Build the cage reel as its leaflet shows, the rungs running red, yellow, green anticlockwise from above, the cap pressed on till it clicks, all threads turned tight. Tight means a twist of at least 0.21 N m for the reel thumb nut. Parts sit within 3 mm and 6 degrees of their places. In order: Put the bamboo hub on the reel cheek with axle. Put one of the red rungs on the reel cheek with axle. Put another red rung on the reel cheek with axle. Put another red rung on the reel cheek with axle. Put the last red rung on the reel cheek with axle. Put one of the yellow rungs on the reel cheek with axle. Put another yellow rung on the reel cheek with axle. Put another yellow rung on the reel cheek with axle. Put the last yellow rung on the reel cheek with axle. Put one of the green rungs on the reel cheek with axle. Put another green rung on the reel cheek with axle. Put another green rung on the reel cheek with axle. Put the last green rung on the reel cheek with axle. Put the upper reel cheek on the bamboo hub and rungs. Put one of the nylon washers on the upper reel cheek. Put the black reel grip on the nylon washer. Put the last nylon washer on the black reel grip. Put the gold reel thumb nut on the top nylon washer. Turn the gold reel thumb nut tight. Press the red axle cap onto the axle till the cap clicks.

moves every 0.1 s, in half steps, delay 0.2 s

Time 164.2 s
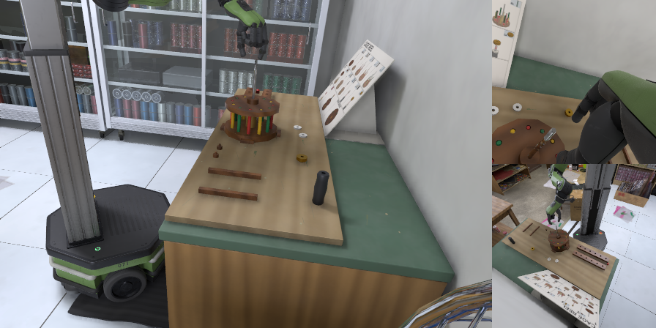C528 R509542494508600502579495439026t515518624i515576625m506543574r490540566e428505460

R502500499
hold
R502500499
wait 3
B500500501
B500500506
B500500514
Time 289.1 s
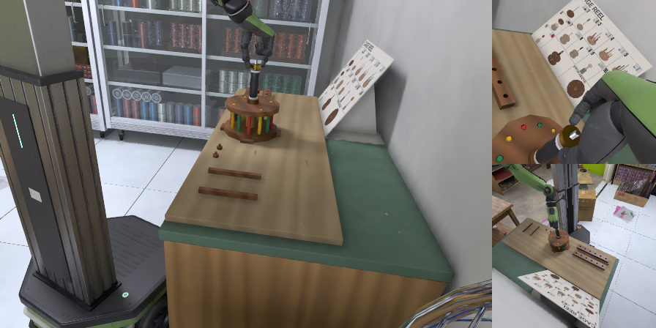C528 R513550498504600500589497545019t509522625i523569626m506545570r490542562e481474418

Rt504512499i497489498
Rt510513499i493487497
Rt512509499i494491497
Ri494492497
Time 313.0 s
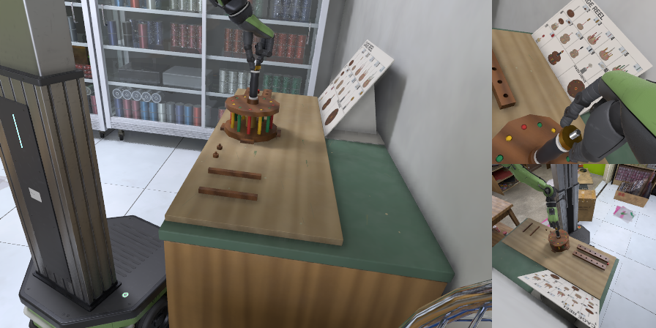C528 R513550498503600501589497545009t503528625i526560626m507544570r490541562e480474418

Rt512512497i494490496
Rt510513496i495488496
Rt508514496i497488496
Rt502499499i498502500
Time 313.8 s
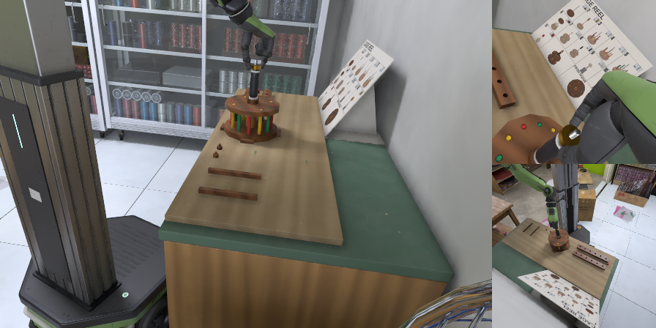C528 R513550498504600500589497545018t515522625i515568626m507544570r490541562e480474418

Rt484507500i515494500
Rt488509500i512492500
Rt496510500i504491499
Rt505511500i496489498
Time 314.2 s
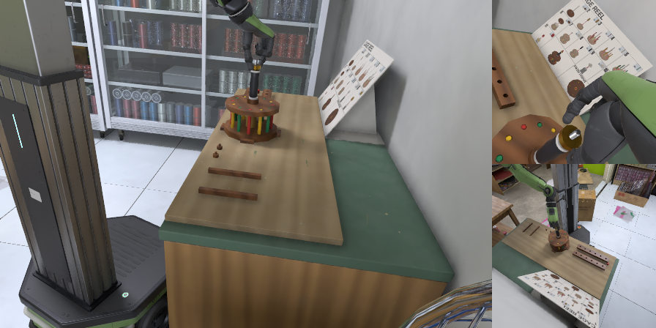C528 R513550498504600500589497545012t499527625i531563626m507544570r490541562e480474418

Rt510513499i492487497
Rt512508499i494491497
Ri494491497
Rt512508499i494492496
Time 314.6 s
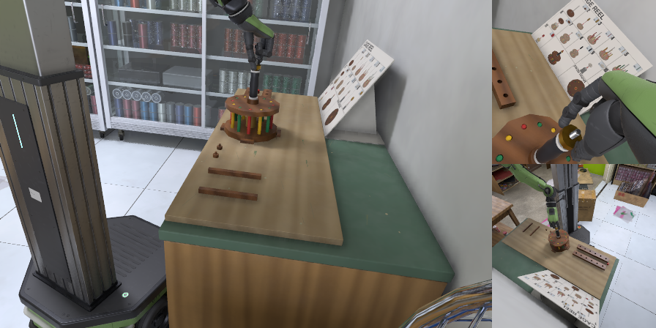C528 R513550498504600500589497545004t500532625i529557626m507544570r490541562e480474418

Rt511509498i493492496
Rt512510498i493492496
Rt513511497i493491496
Rt512512497i493490496
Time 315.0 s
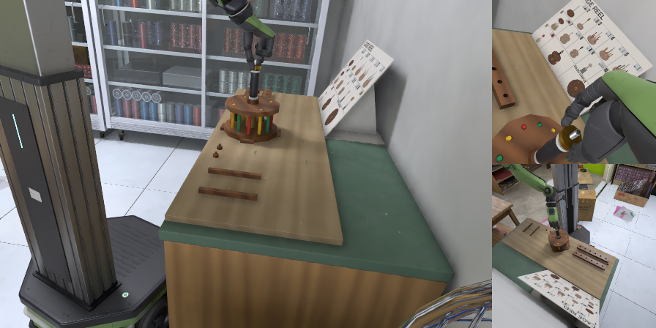C528 R513550498503600500589497545010t504528625i525561626m507544570r490541562e480474418

Rt512513496
R498500501i497488496
Rt503500500i497501500
Rt501497500i498504500
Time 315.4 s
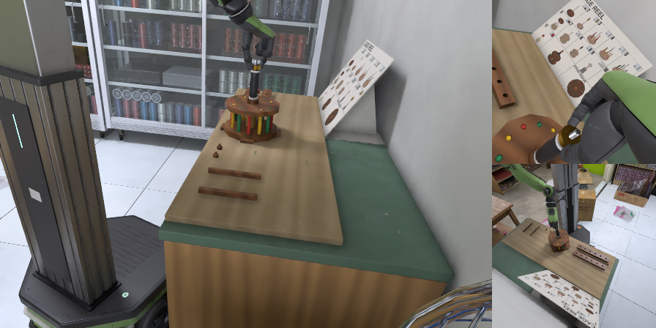C528 R513551497503600500589497545013t514525625i517564626m507544570r490541562e480475418

Rt500496500i499504500
Rt497497499i504503499
Rt490500500i510500500
Rt485505500i515495500
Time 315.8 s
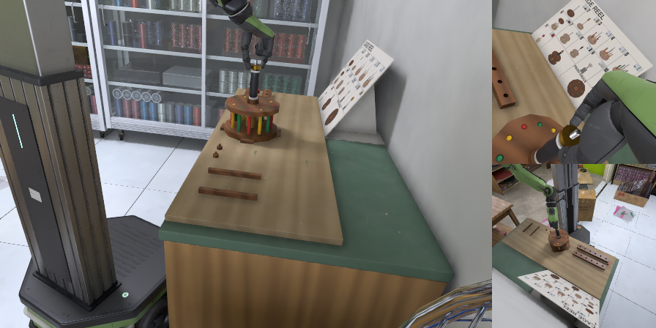C528 R513550498503600500589497545019t514522625i516568626m507544570r490541562e480475418

Rt485508500i514492500
Rt492509500i507491500
Rt502511499i499490498
Rt509513499i493488497
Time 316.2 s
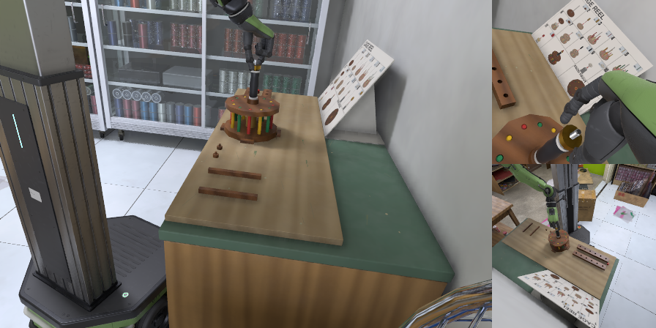C528 R513550498503600500589497545010t497528625i532561626m507544570r490541562e480475418

Rt510512498i492488496
Rt511508500i493491498
Rt512507499i494492497
Rt513508499i494492496
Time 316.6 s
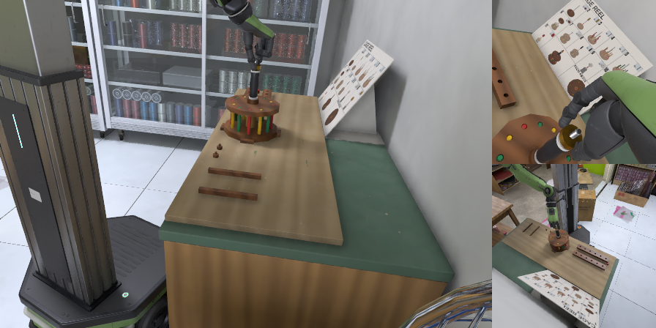C528 R513550498503600500589497545004t500532624i529558626m507544570r490541562e480475418

Rt513509498i494492496
Rt512510497i493491496
Rt512511497i493490496
Rt512512497i494489496
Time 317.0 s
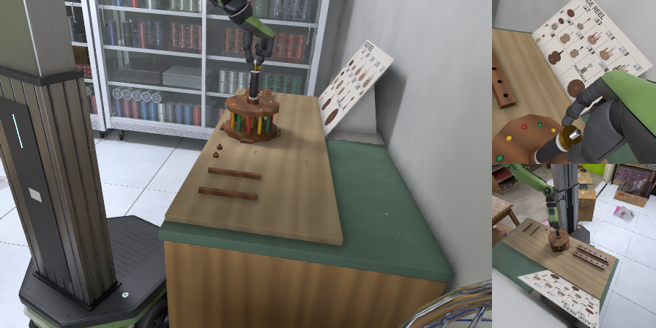C528 R513550498503600500589497545011t506527625i524562626m507544570r490541562e480475418

Ri495488496
Ri498488496
Rt502498499i498502499
Rt500496499i500505500
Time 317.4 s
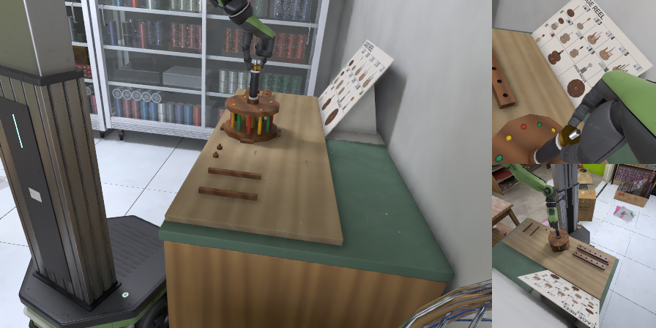C528 R513551498503600500589497545014t514525625i515564626m507544570r490541562e480475418

Rt498496499i501504500
Rt493499500i507502500
Rt487503500i513497500
Rt484507500i515493500
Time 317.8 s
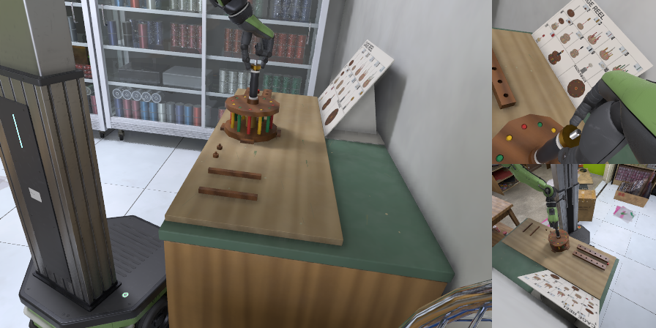C528 R513550498503600500589497545020t512521624i517568626m507544570r490541562e480475418

Rt489509500i510492500
Rt498510500i502491499
Rt507512500i495488498
Rt510513499i492487496
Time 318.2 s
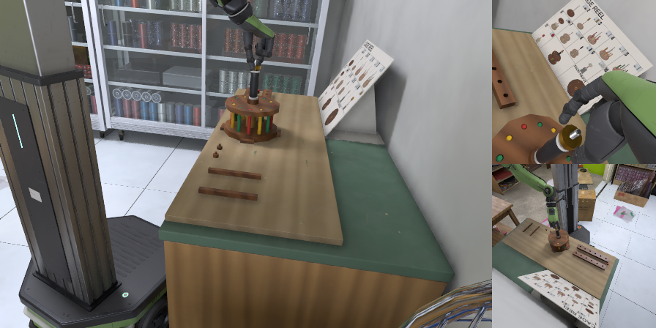C528 R513550498503600500589497545007t497530624i532560626m507544570r490541562e480475418

Rt511508500i494491497
Rt511507500
Rt512507499i494492496
Rt512508498i493492496
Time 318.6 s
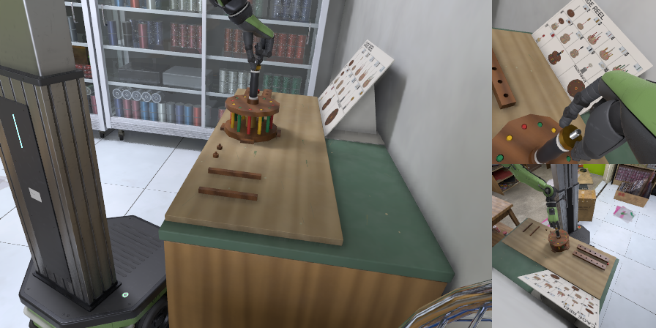C528 R513550498503600500589497545005t500531625i529558626m507544570r490541562e480475418

Rt513509498i492491496
Rt513510497i493490496
Rt513511497i494490496
Rt513512497i496489496
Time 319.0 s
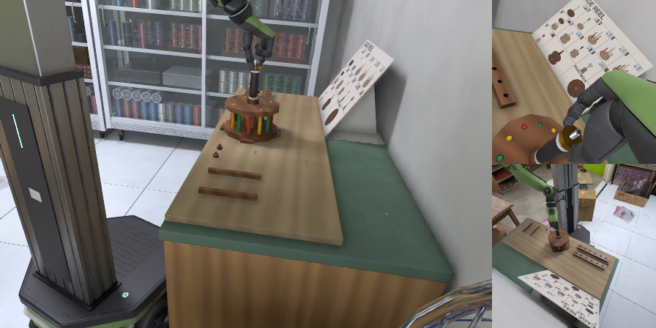C528 R513550498503600500589497545011t505527625i522562626m507544570r490541562e480475418

Ri497488496
Rt505499500i497501500
Rt503496500i498504500
Rt502496500i500505500
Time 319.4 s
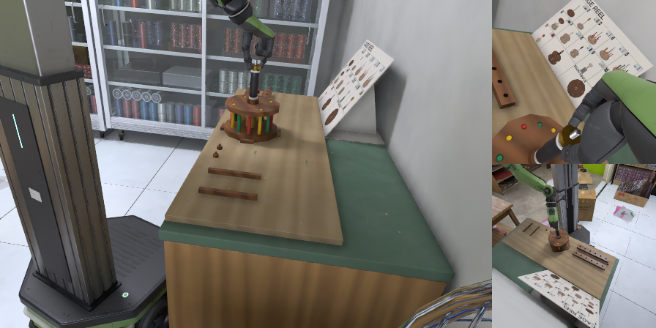C528 R513550498503600500589497545014t512525625i515565626m507544570r490541562e480475418

Rt496497500i505503500
R500500500t489501500i511499500
Rt485506500i515494500
Rt486508500i513492500
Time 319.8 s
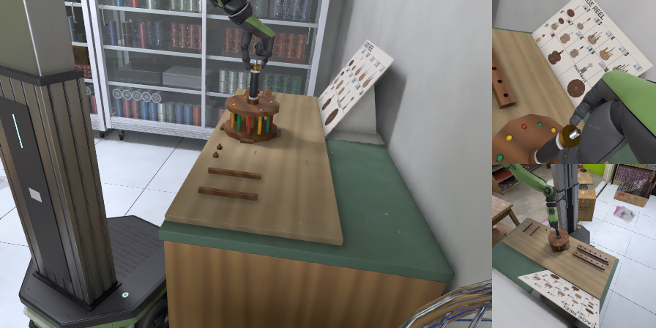C528 R513550498503600500589497545020t510521625i520569626m507544570r490541562e480475418

Rt494509499i505491499
Rt503511499i497489498
Rt510513499i493487497
Rt512508500i494490497
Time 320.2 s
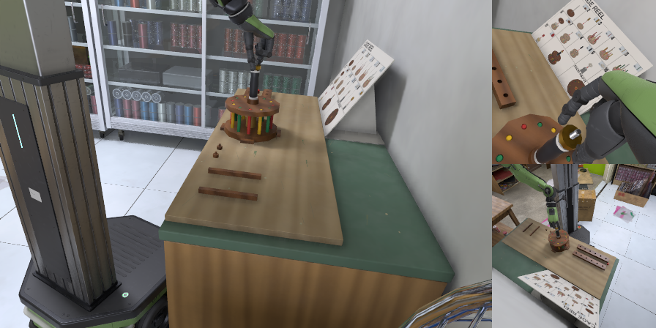C528 R513550498503600500589497545005t498531624i531558625m507544570r490541562e480475418

Ri494491497
Rt512508499
Ri493492496
Rt513509498i493492496
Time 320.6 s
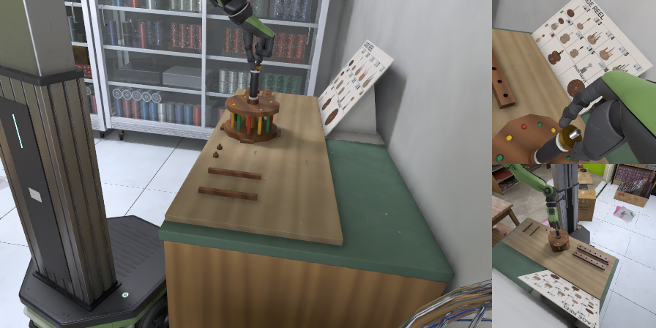C528 R513550498503600501589497545006t501530625i528558626m507544570r490541562e480475418

Rt513510498i492492496
Rt514510497i493491496
Rt513511497i494490496
Rt512512497i495488496
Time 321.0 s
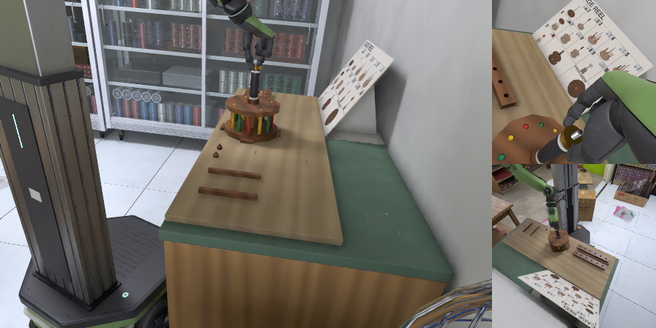C528 R513550498503600500589497545011t506527625i521563626m507544570r490541562e480475418

Rt507499500i496501500
Rt505497500i498503500
Rt504495500i500505500
Rt499497500i503503500
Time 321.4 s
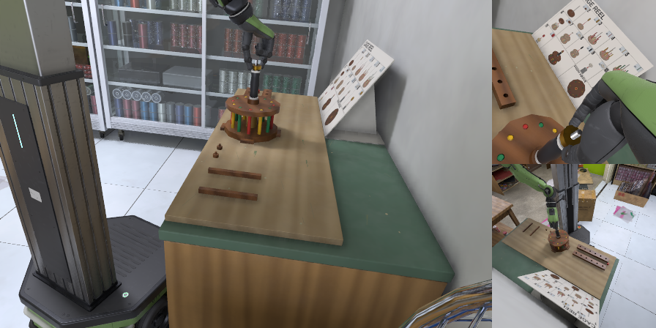C528 R513551498503600500589497545015t512525625i515565626m507544570r490541562e480475418

Rt491499500i508500500
Rt485504500i513496500
Rt484508500i514492500
Rt491509499i509492499
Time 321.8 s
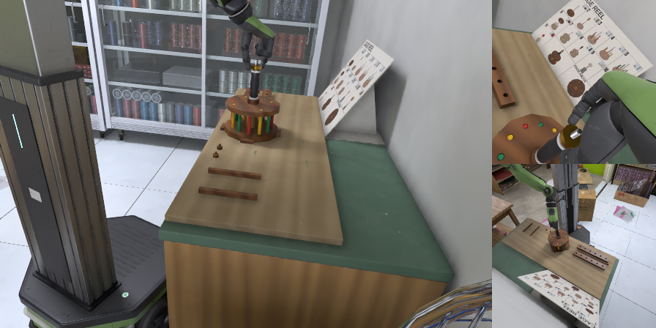C528 R513551498503600500589497545018t506522625i523567626m507544570r490541562e480475418

Rt501511499i501490498
Rt508512499i494488497
Rt510512499i492487497
Rt511508500i494492498
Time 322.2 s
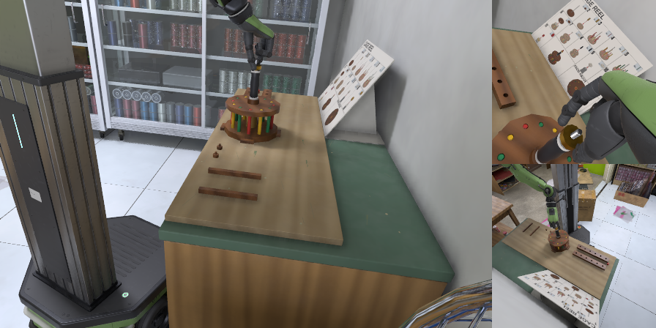C528 R513550497503600500589497545003t499532624i530557625m507544570r490541562e480475418

Rt511507500i494492497
Rt512507499i494493496
Rt514508498i494492496
Rt514508498i493492496
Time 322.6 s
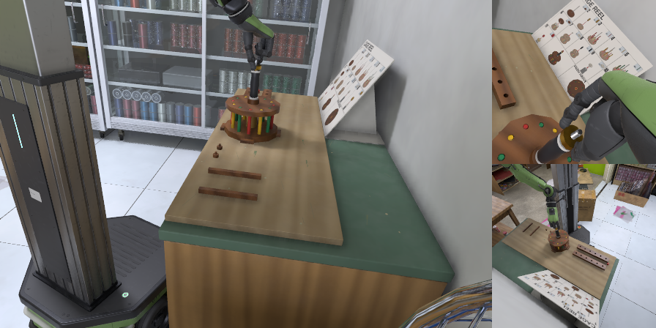C528 R513550498503600501589497545005t500531624i527558626m507544570r490541562e480475418

Rt515509498i493491496
Rt515510498i493491496
Rt515511497i495489496
hold
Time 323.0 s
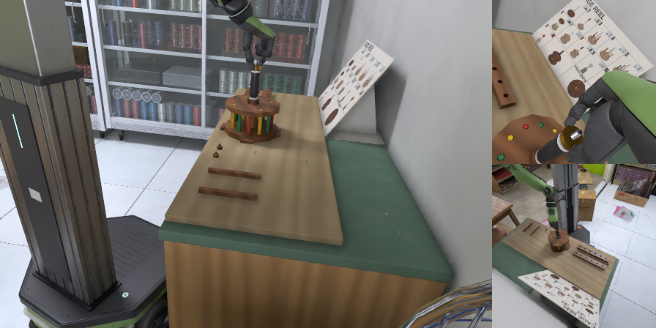C528 R513551498503600500589497545011t505527624i520563626m507544570r490541562e480475418

Rt508498500i497502500
Rt507495500i499505500
Rt505496500i500505500
Rt495498500i505502500
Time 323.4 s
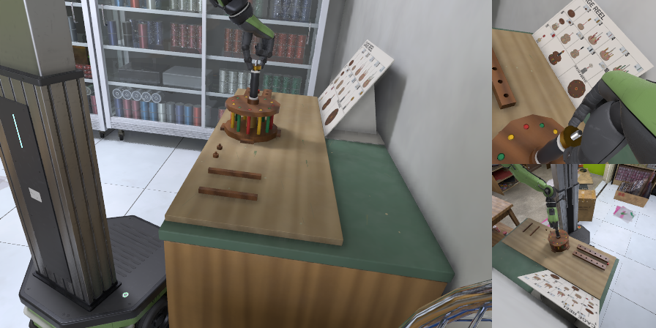C528 R513551498503600500589497545016t513524624i515566626m507544570r490541562e480475418

Rt488502500i512498500
Rt484507500i515493500
Rt488509500i512491499
Rt496510500i504491499
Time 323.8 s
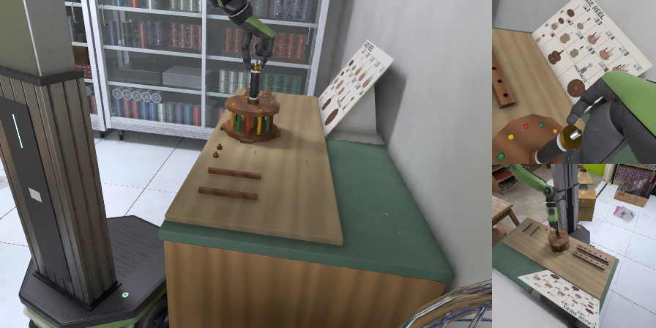C528 R513551498503600500589497545016t503524624i527566626m507544570r490541562e480475418

Rt505511500i496489498
Rt510513499i492488497
Rt512509500
Ri495492497
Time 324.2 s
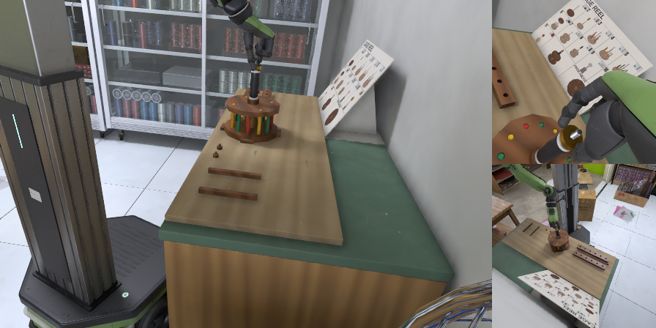C528 R513550497503600500589497545004t499531624i529556625m507544570r490541562e480475418

Rt512508499i494493497
Rt513508499
R500502500t514508498i493493496
Rt514510497i494493496
Rt513511497i494492497
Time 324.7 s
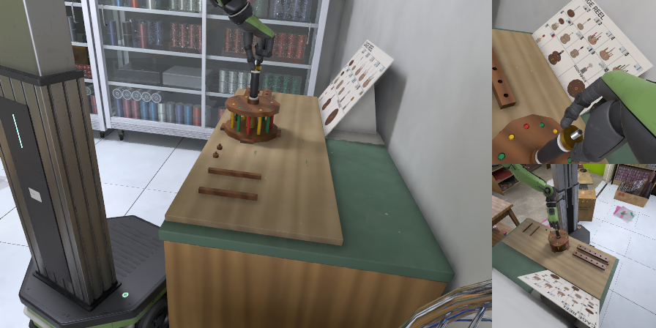C528 R513550498503600501589497545007t503529625i526558626m507544570r490541562e480475418

Rt513512497i494492497
hold
Rt499494500i496507501
Rt497489501i498511502
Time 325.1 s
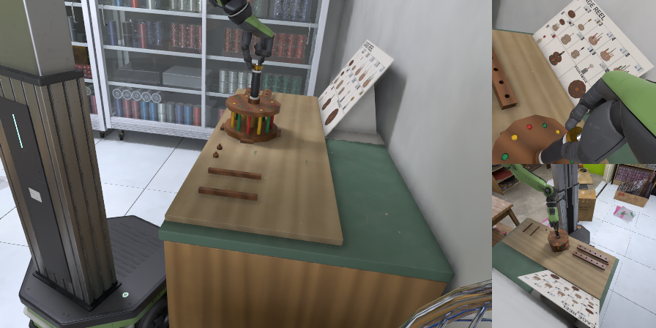C528 R513550498503600501589497545004t517532624i518557624m507544570r490541562e480475418

Rt496487501i498512502
Rt494493500i503506500
Rt489500500i510500500
Rt485505500i515495500
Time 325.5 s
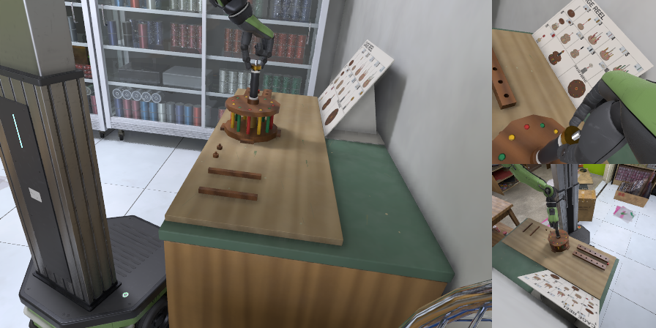C528 R513551498503600500589497545019t515522624i515568626m507544570r490541562e480475418

Rt485508500i514492500
Rt492509500i507491499
Rt502511500i499490498
Rt509513499i493488497
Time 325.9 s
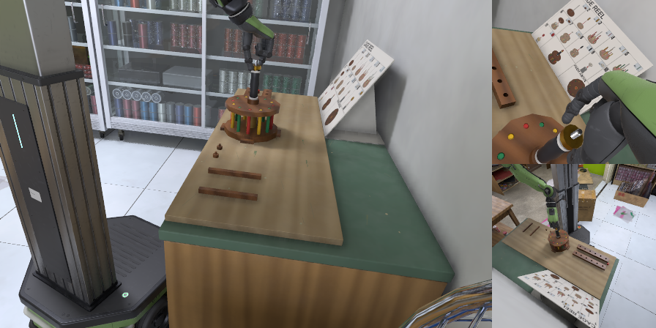C528 R513551497503600500589497545012t498526624i532563626m507544570r490541562e480475418

Rt510512499i492488497
Rt511508500i494492498
hold
Rt512508499i494492496
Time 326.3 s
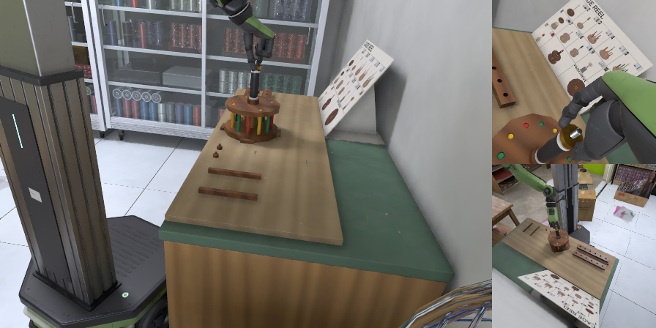C528 R513551497503600500589497545004t499532624i529557626m507544570r490541562e480475418

Rt513508498i494493496
Rt514508498i494493496
Ri495492497
Rt511511498i495492497
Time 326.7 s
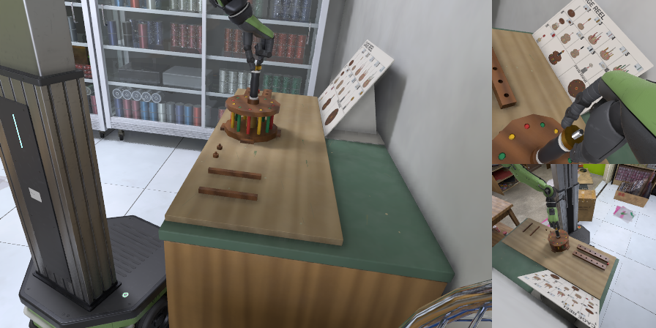C528 R513551498503600501589497545008t504528624i525559625m507544570r490541562e480475418

Rt511511498
Ri496492497
Rt498496500i499506501
Rt496493500i501509501
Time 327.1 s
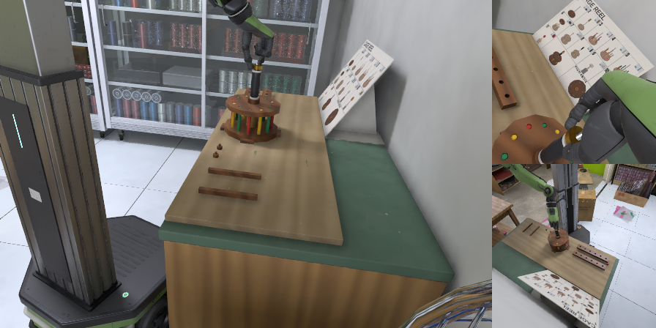C528 R513550498503600501589497545008t512529625i520559625m507544570r490541562e480475418

Rt493493500i503508501
Rt492498500i506502500
Rt490503500i509497500
Rt490506500i510494500
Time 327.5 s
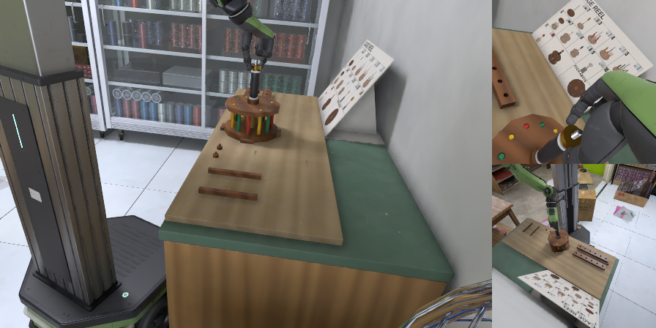C528 R513551497503600500589497545018t507523625i523567626m507544570r490541562e480475418

Rt493508499i506493499
Rt500509500i500492499
Rt507511499i494489497
Rt510512499i492488497
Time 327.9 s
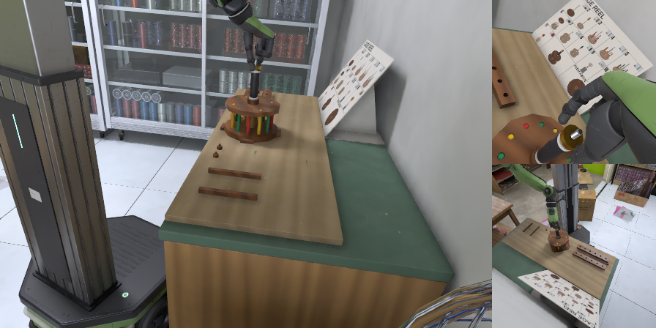C528 R513551497503600500589497545006t497530624i532559625m507544570r490541562e480475418

Rt511508500i494491498
Ri495492498
Rt511508500i496492497
hold
Rt512508499i496492496
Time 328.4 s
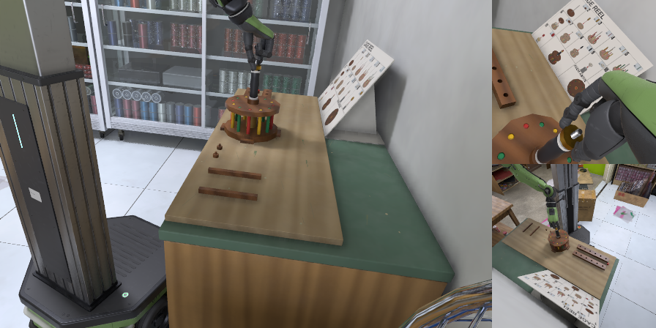C528 R513551497503600500589497545005t500531625i528557626m507544570r490541562e480475418

Ri495492497
hold
Rt512509499i495492497
Rt510510499
Rt506511498
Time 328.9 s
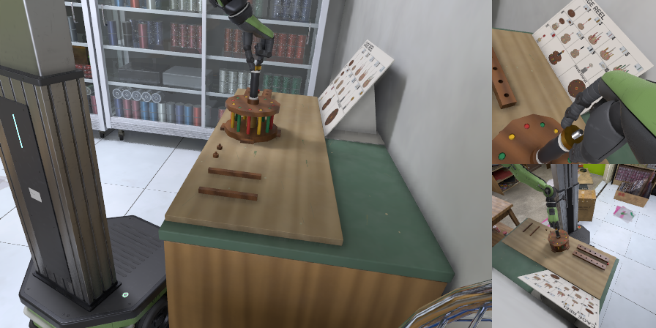C528 R513551498503600501589497545008t503529625i526559626m507544570r490541562e480475418

Rt501505499i500498498
Rt497498500i503504500
Rt498497500i503506500
Rt502495500i499507501
Rt507495500i493506500
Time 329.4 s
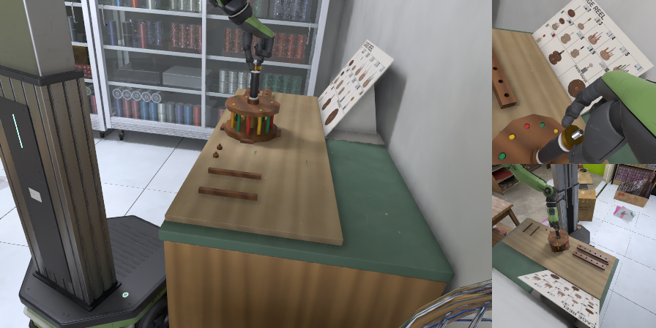C528 R513551498503600500589497545011t501527625i527562625m507544570r490541562e480475418

Rt512495500i489505500
Rt501500500i499500500
Rt500501500i500501500m500500501
Rt505501500i497502500m500499504r500499503
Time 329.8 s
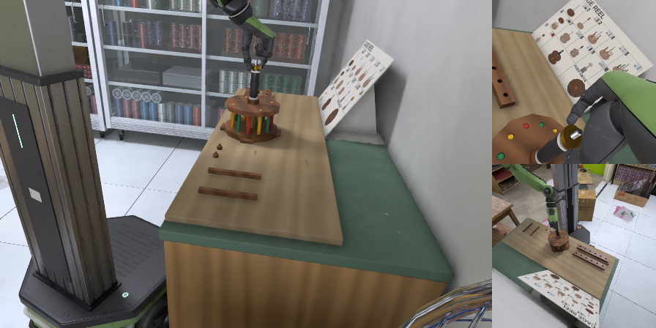C528 R513551497503600500589497545019t510522625i519568626m507544570r490541562e480475418

Ri493503500r500499504
Rt506498500i496504500
R499502498i498502500
R501504496503502501500t500507500i499494500
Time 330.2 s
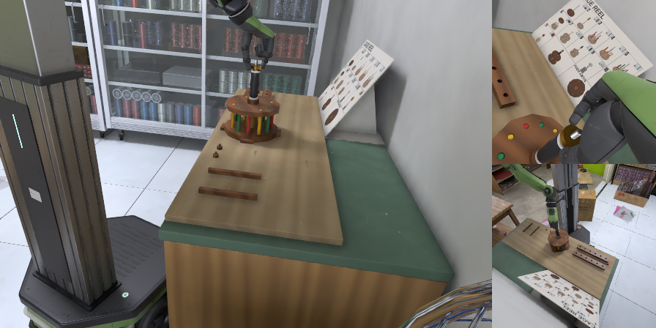C528 R513551498503600500589497545019t514523625i516571626m507543574r490540566e480475418

Rt500507500i499494500
Rt500507500i499493500
Rt500502499i500497499
Rt502520494i503481494m500500499r500500499
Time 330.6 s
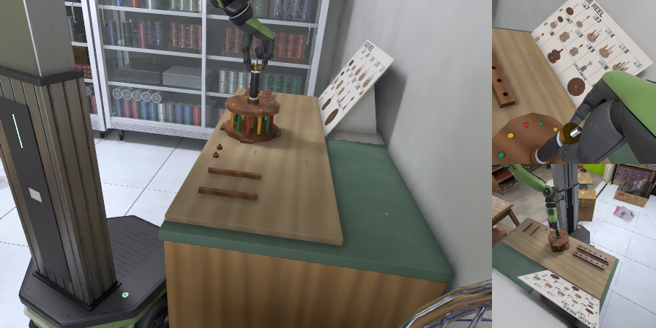C528 R513551497503600501590497544014t515526625i515567626m507543574r490540566e480474417

Rt504535486i506466485m500500497r500500497
Rt506545478i509458477
Rt505544478m500500497r500500497
Rm500500497r500500497
Rm500500497
Rm500500497r500500497
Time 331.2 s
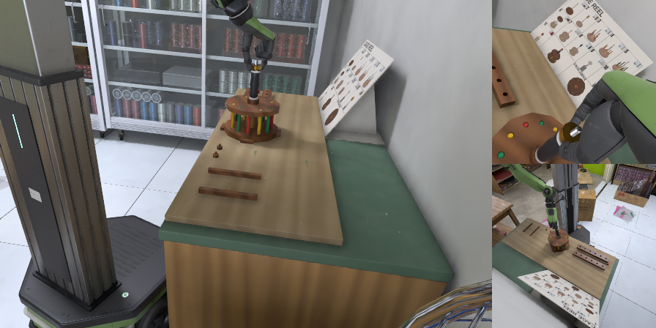C528 R513551497503600501590497544011t515528624i515565625m507543571r490540562e480474417

hold
Rm500500497r500501497
hold
R501498502500508500500m500500497r500501498
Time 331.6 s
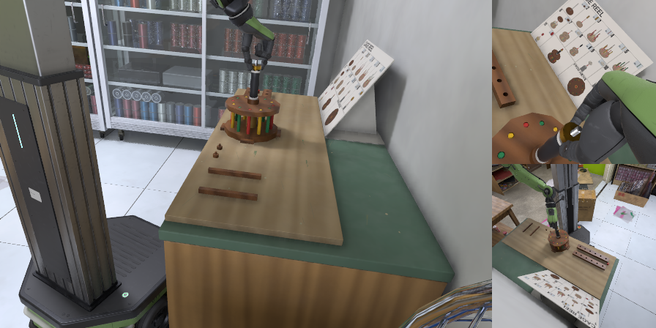C528 R513551497503600501590497544011t515528624i515565625m507543567r490541559e480474417

R501498502500514500500
R500500500498518501500m500501498r500501499
R500500500498518501500
R500498500500518500500
